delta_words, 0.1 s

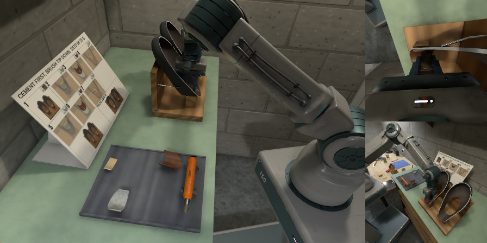R 51 561 831, 1 100 0, -99 1 12, 26. Camera 665, 3 66 75, 100 -4 0

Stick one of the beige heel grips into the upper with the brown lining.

R right 1 down 7 close 5
